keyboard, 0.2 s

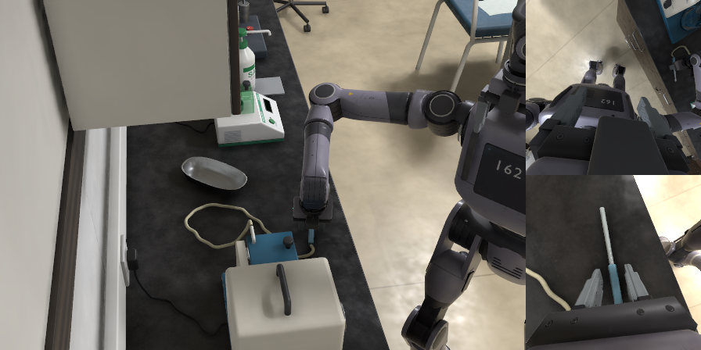R 122 1290 1278, 3 92 38, 100 0 -7, 40. L 467 830 1067, 0 100 0, -80 0 60, 94. Camera 2161, 0 66 75, 100 0 0

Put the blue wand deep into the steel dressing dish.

R> x40
